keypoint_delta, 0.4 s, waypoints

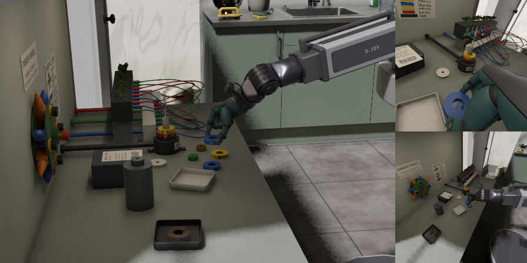R 33 567 1553, -36 90 -23, -48 3 88, 25, tips 16 14 122, 15 77 123, 7 32 72, -8 28 66, -17 30 58. Camera 1486, -1 33 94, 100 2 0

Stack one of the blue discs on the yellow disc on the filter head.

R437445588496500511507498483t501517496i502479497m500500498r500500498l500501499
